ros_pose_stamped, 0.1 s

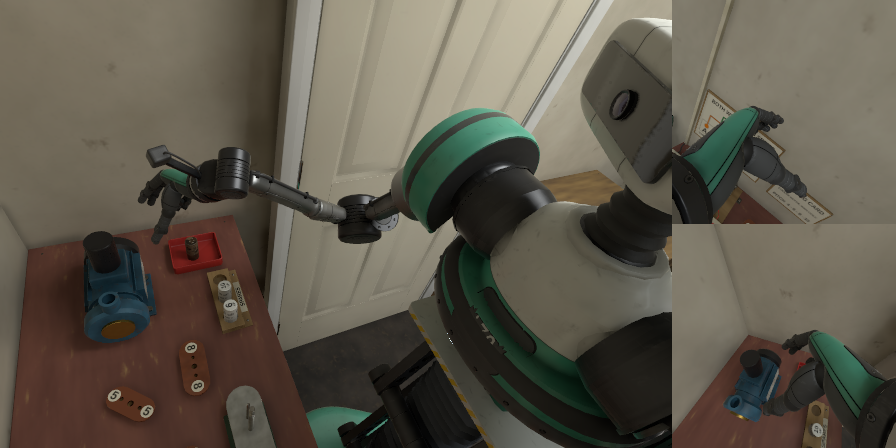R 455 -438 1140, 56 6 -83, 7 -100 -2, 90, tips 15 -6 124, 24 99 126, 6 99 125, -10 41 66, -21 39 60. L 504 163 1430, 70 -65 -30, -70 -71 -8, 96, tips 15 12 123, 21 -106 124, 4 -106 125, -13 -107 122, -28 -104 102. Base. Camera 419 119 1671, -39 -61 -69, -91 38 18
right_pose: {position: {x: 0.4545, y: -0.4376, z: 1.1404}, orientation: {x: -0.956, y: -0.032, z: -0.291, w: 0.020}}
right_gripper: {position: 0.0901}
right_thumb: {thumb_x: 0.0149, thumb_y: -0.0058, thumb_z: 0.1241}
right_index: {index_x: 0.0239, index_y: 0.0995, index_z: 0.1258}
right_middle: {middle_x: 0.0062, middle_y: 0.0991, middle_z: 0.1251}
right_ring: {ring_x: -0.0099, ring_y: 0.0405, ring_z: 0.0657}
right_little: {little_x: -0.0214, little_y: 0.0389, little_z: 0.0597}
left_pose: {position: {x: 0.5041, y: 0.1629, z: 1.4296}, orientation: {x: 0.738, y: -0.325, z: 0.559, w: 0.194}}
left_gripper: {position: 0.0960}
left_thumb: {thumb_x: 0.0150, thumb_y: 0.0120, thumb_z: 0.1231}
left_index: {index_x: 0.0211, index_y: -0.1056, index_z: 0.1242}
left_middle: {middle_x: 0.0040, middle_y: -0.1062, middle_z: 0.1253}
left_ring: {ring_x: -0.0126, ring_y: -0.1069, ring_z: 0.1215}
left_little: {little_x: -0.0281, little_y: -0.1044, little_z: 0.1022}
base: {forward: 0.0000, left: 0.0000, turn_left: 0.000}

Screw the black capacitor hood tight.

right_pose: {position: {x: 0.4428, y: -0.4340, z: 1.1466}, orientation: {x: -0.945, y: -0.059, z: -0.320, w: 0.022}}
right_gripper: {position: 0.0904}
right_index: {index_x: 0.0238, index_y: 0.0994, index_z: 0.1258}
right_middle: {middle_x: 0.0062, middle_y: 0.0992, middle_z: 0.1251}
right_ring: {ring_x: -0.0099, ring_y: 0.0405, ring_z: 0.0658}
right_little: {little_x: -0.0211, little_y: 0.0390, little_z: 0.0598}
left_pose: {position: {x: 0.5044, y: 0.1631, z: 1.4294}, orientation: {x: 0.738, y: -0.324, z: 0.559, w: 0.193}}
base: {forward: 0.0001, left: -0.0001, turn_left: 0.000}
